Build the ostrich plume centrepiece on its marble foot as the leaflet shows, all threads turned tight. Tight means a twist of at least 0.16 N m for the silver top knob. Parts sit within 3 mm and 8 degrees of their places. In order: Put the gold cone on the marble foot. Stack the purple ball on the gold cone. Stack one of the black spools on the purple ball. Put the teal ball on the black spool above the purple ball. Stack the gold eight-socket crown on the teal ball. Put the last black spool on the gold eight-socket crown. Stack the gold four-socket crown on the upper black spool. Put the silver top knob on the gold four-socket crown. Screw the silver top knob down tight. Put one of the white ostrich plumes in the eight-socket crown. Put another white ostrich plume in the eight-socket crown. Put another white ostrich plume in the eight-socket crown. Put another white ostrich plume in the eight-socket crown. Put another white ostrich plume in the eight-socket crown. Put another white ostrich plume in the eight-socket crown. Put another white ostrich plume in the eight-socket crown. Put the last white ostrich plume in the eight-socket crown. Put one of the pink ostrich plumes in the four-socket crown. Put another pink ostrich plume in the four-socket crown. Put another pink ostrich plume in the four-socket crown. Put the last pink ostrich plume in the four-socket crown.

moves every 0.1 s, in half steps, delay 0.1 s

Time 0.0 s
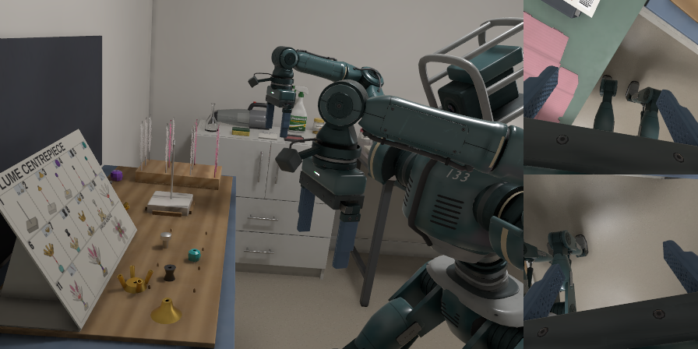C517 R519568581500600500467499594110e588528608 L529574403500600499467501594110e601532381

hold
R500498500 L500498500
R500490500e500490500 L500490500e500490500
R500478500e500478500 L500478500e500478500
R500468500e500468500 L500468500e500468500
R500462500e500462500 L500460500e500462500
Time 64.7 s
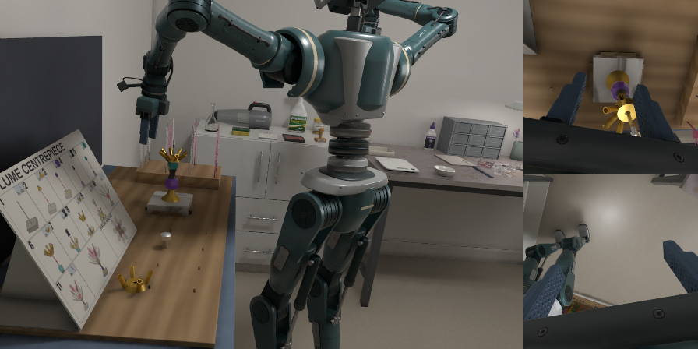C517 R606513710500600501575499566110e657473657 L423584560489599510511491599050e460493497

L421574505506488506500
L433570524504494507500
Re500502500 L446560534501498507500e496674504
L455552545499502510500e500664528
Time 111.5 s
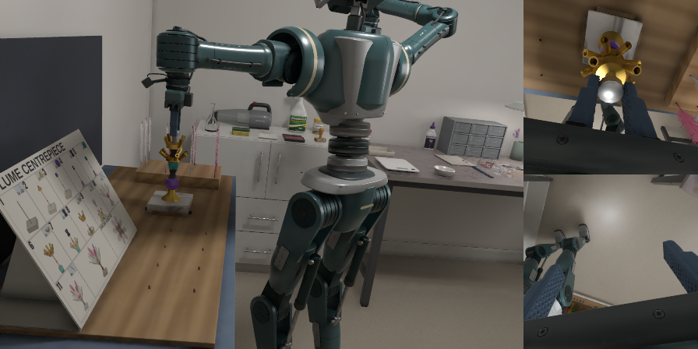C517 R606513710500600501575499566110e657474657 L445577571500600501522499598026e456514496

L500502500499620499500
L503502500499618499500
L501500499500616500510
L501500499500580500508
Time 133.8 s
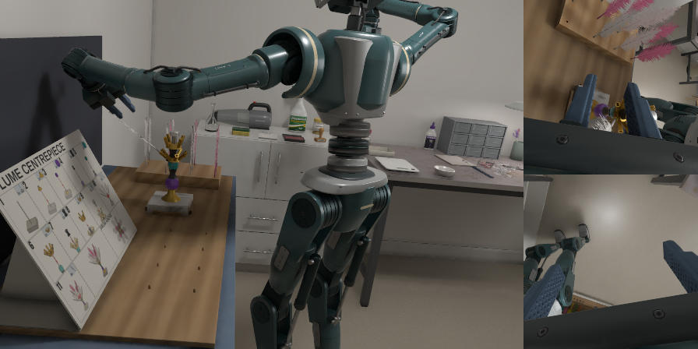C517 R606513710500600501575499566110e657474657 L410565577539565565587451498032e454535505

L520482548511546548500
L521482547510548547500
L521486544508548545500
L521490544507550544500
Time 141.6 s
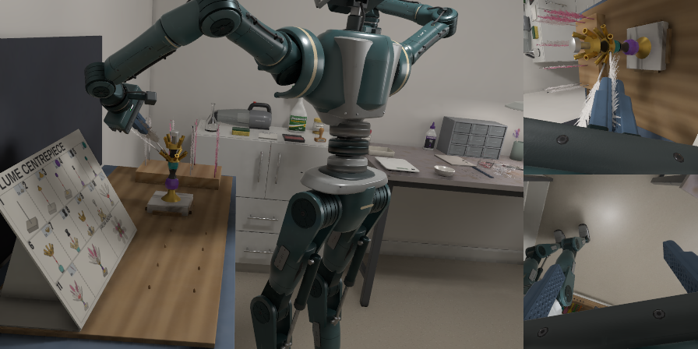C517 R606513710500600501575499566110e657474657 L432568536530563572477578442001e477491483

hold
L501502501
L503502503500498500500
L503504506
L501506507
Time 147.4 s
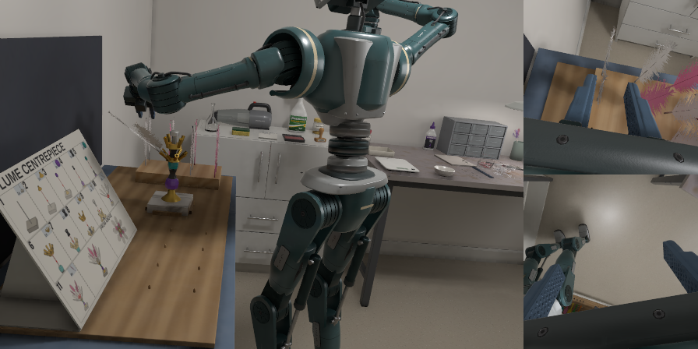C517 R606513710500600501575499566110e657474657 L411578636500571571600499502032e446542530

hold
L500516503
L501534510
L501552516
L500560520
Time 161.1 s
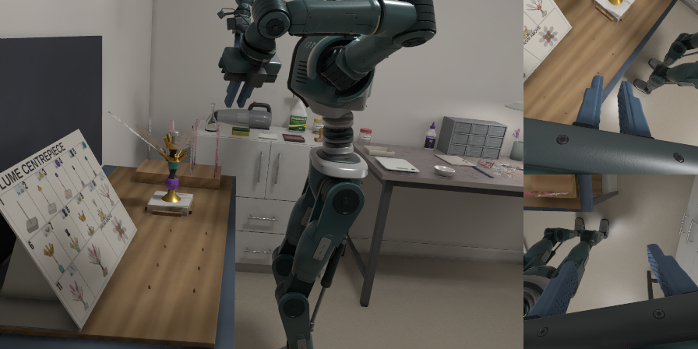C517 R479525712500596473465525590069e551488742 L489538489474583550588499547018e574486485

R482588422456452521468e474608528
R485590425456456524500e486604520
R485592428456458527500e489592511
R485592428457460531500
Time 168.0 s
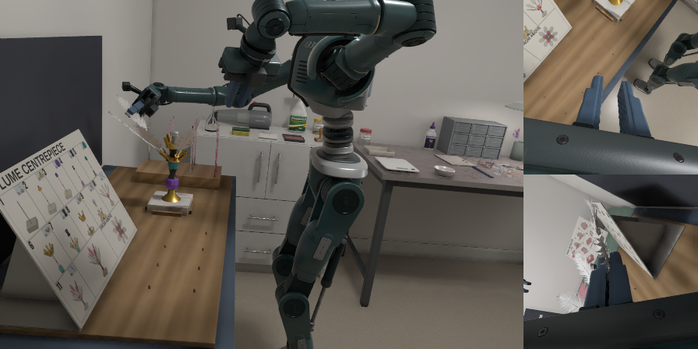C517 R408567582482517403441577524001e486555667 L489538489474582550588499547018e574486485

R506506494
R507506496
R508506497
R508508497501500499500
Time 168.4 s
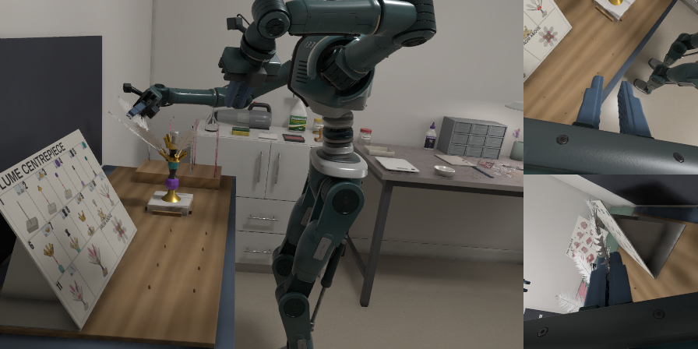C517 R409568581482516403441577524001e487556667 L489538489474582550588499547018e574486485

R511512494
R500500500500498500500
hold
hold
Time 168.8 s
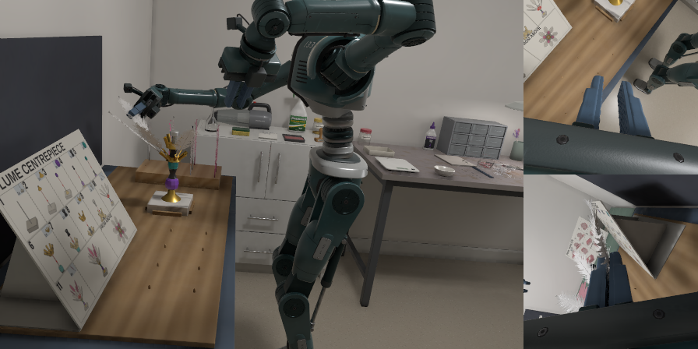C517 R409568581482516403441577524001e487556667 L489538489474582550588499547018e574486485

hold
hold
hold
R496500501504498499500
R492498503
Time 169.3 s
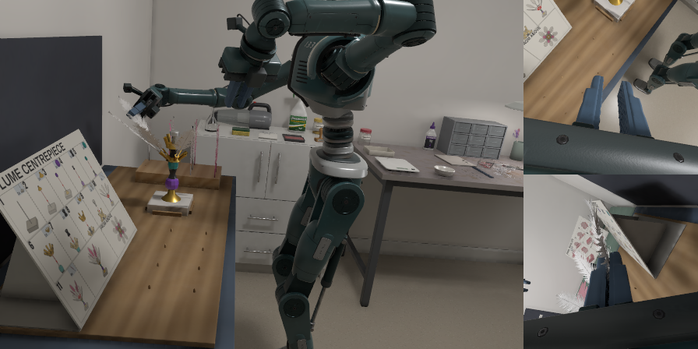C517 R409568582483517403441577524001e487556667 L489538489474582550588499547018e574486485

R492496503
hold
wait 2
R501500499
R503502497501500501500
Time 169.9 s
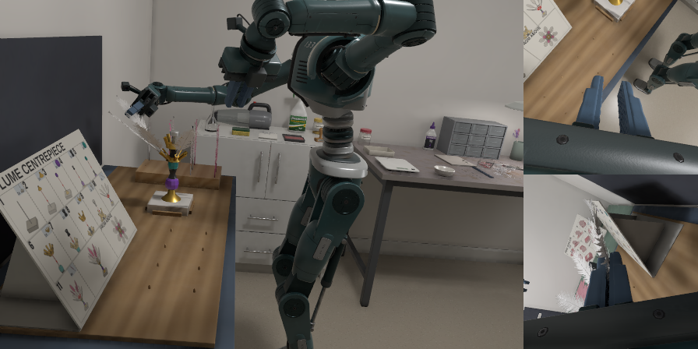C517 R408568582483518403441577524001e486554666 L489538489474582550588499547018e574486485

R504504499
R506504497
R508508497
R508508497
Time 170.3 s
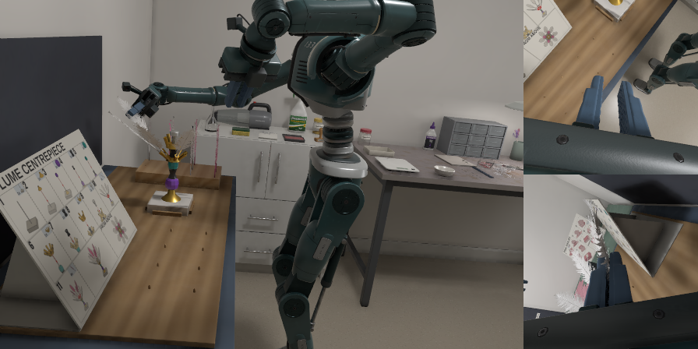C517 R409568581483519403441577525001e486555666 L489538489474582550588499547018e574486485

R508508497
R508508497
R508508497
R508508497
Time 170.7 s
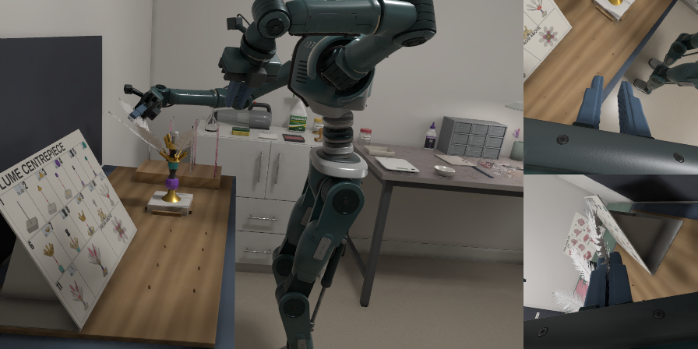C517 R411570581483519403441577525001e487557667 L489538489474582550588499547018e574486485

R506508497
R507508496
R508508497
R507506499
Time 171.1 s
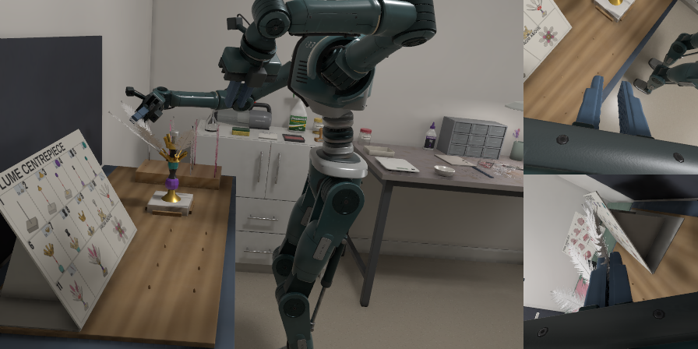C517 R413572580483519403441577525001e489559668 L489538489474582550588499547018e574486485

R504504499
hold
hold
R500500500500498500517
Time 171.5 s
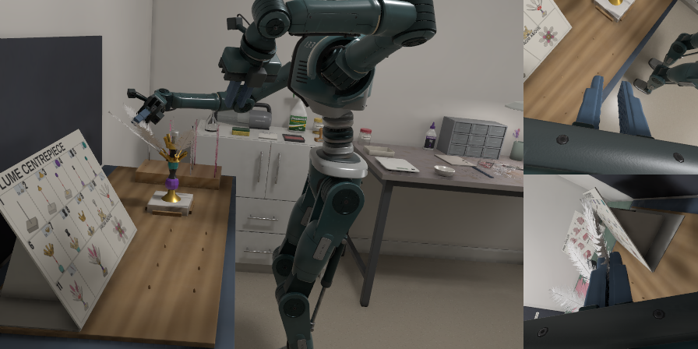C517 R414573580483519403441577525001e489559668 L489538489474582550588499547018e574486485

hold
hold
hold
hold
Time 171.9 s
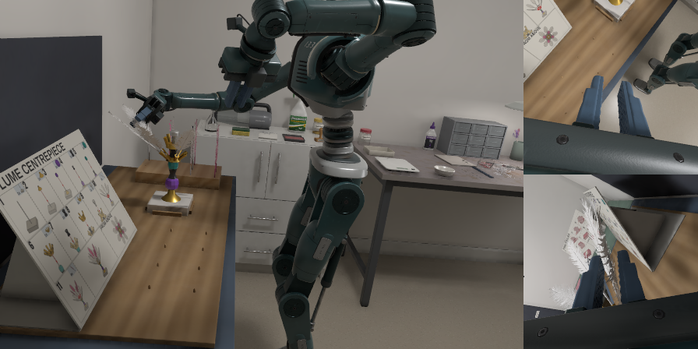C517 R414573580484519403441577524018e489559667 L489538489474582550588499547018e574486485

hold
R503498514
R503496531501500499500
R505494548
R510490561501498501500
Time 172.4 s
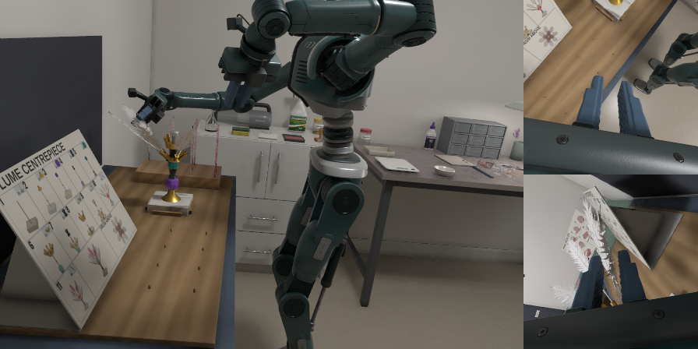C517 R414572583484519403441577525018e489560670 L489538489474582550588499547018e574486485

R512486575503496506500
R512480589506494511514e512498575
R512480600511492520500e512490581
R514480610514488526500e514484576
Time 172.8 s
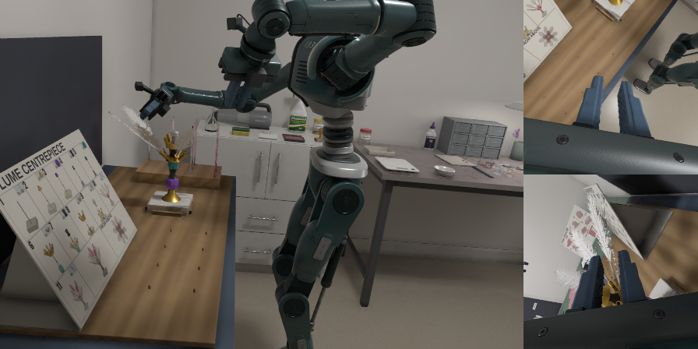C517 R416569599485521403437574526021e492561684 L489538489474582550588499547018e574486485

R515484615515484530500e517480571
R516490616517482534500
R518496617518480535500
R521504617518478535500
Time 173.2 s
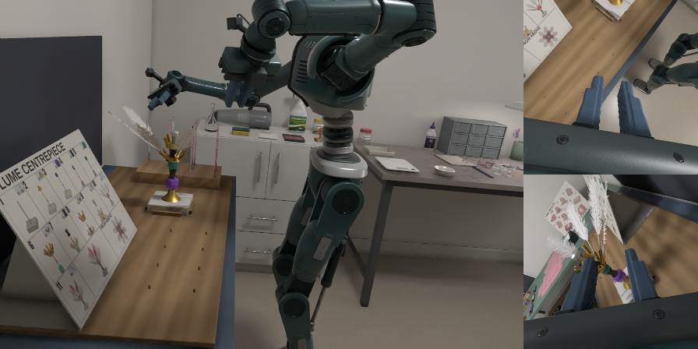C517 R420565627490531405418551525032e497556703 L489538489474582550588499547018e574486485

R523516615518476538500
R525530613521472541500
R525544608521468544500
R525558596520468543500e514488528
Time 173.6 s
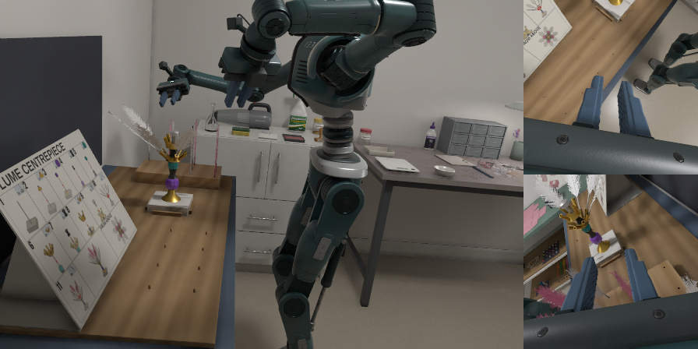C517 R425570652497543410403521513032e501553713 L489538489474582550588499547018e574486485

R521574564514474531500e511500514
R511580528507484518500e504512496
R504562499503492508500
R500536489
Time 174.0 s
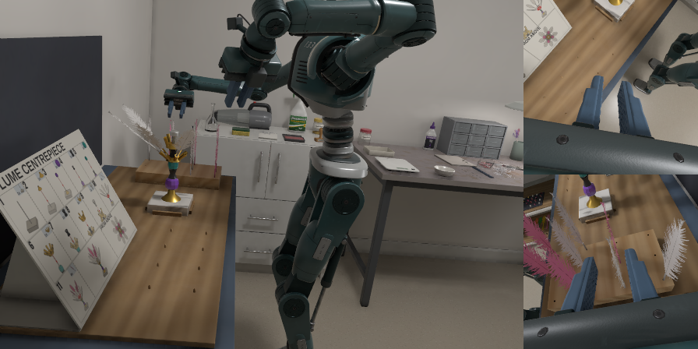C517 R429585664502550414400501498032e503555713 L489538489474582550588499547018e574486485

R500516492
hold
R500500497
hold
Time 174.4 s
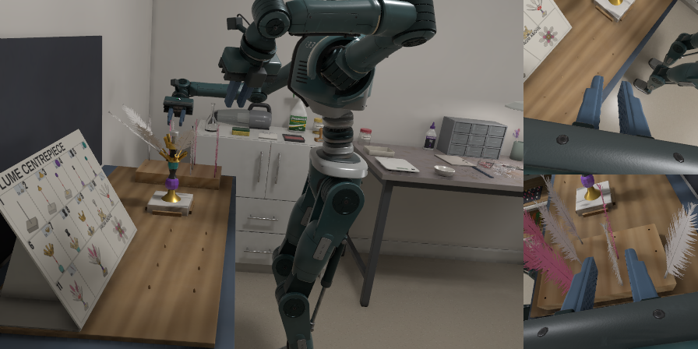C517 R429588662503551414400500497032e503556712 L489538489474582550588499547018e574486485

hold
hold
R500512492
R502524479
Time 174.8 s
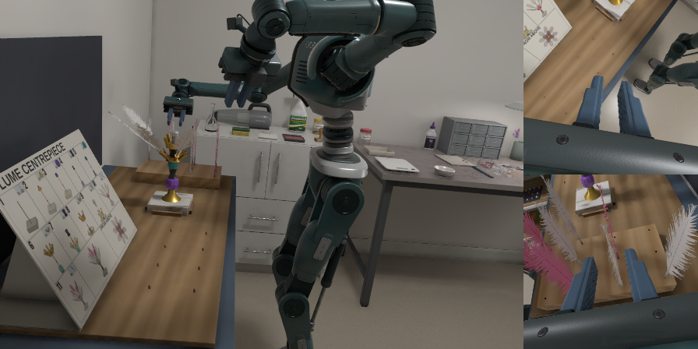C517 R429588662502551414400500497032e503556712 L489538489474583550588499547018e574486485

R502538467
R500542463
R500534469
R500524480
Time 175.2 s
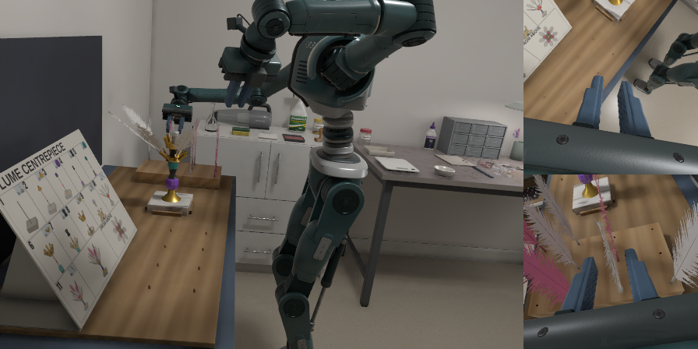C517 R430596655503551414400500497032e502560708 L489538489474583550588499547018e574486485

hold
hold
hold
R500500500500500500468
